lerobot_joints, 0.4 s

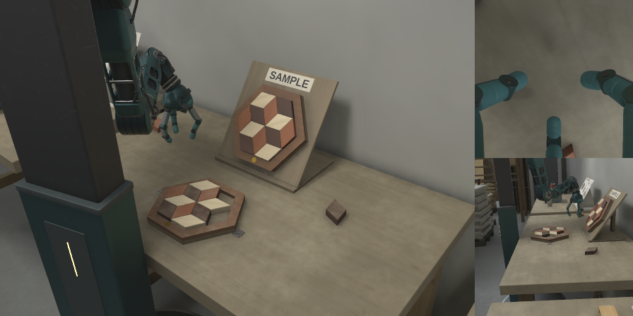R joints -24 6 104 -42 -113 -100, 385 69 61, -7 1 -100, -30 95 3, 67, tips 0 -42 152, 36 21 152, -36 21 153. Torso joints 787. Base. Camera -704 -698 747, 76 40 -51, 44 -90 -4
{"j1.pos": -24.3, "j2.pos": 6.0, "j3.pos": 104.2, "j4.pos": -41.5, "j5.pos": -112.7, "j6.pos": -100.1, "grip.pos": 45, "thumb_x.pos": 0.0, "thumb_y.pos": -41.6, "thumb_z.pos": 152.4, "index_x.pos": 36.2, "index_y.pos": 20.9, "index_z.pos": 152.1, "middle_x.pos": -35.7, "middle_y.pos": 20.6, "middle_z.pos": 152.7, "t1.pos": 786.6, "forward.pos": 0.0, "left.pos": 0.0, "turn_left.pos": 0.0}

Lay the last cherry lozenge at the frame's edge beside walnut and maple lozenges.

{"j1.pos": -32.4, "j2.pos": 18.8, "j3.pos": 85.9, "j4.pos": -40.6, "j5.pos": -107.0, "j6.pos": -95.1, "grip.pos": 45, "thumb_x.pos": 0.0, "thumb_y.pos": -41.3, "thumb_z.pos": 152.4, "index_x.pos": 35.9, "index_y.pos": 20.8, "index_z.pos": 152.1, "middle_x.pos": -35.8, "middle_y.pos": 20.9, "middle_z.pos": 152.7, "t1.pos": 786.6, "forward.pos": 0.0, "left.pos": 0.0, "turn_left.pos": 0.0}
